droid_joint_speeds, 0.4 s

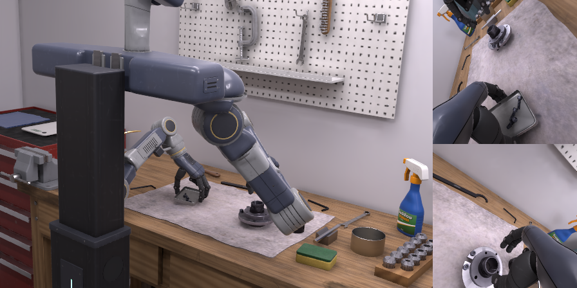R joints 37 41 -77 118 10 -105 60, 439 -113 120, 0 0 -100, 98 -19 0, 48, tips 15 15 125, 24 79 126, 6 78 125, -10 40 66, -22 39 59. L joints 8 16 -3 98 30 -99 -71, 446 159 27, 8 13 -99, -31 94 10, 71, tips 15 -5 124, 24 -91 126, 6 -90 125, -10 -43 56, -22 -42 51. Torso joints 678. Base. Camera -932 -956 677, 78 57 -26, 60 -80 4

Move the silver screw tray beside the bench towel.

[0.00, 0.00, 0.00, 0.00, 0.00, 0.00, 0.00, 0.49, 0.000, 0.000, 0.000, 0.000, 0.000, 0.000, 0.000, 0.000, 0.000, 0.000, 0.000, 0.000, 0.000, 0.000, 0.000, -0.01, 0.03, -0.02, -0.04, -0.04, -0.03, 0.03, 0.42, 0.000, 0.000, 0.000, 0.000, 0.000, 0.000, 0.000, 0.000, 0.000, 0.000, 0.000, 0.000, 0.000, 0.000, 0.000, 0.000, 0.000, 0.000, 0.000]
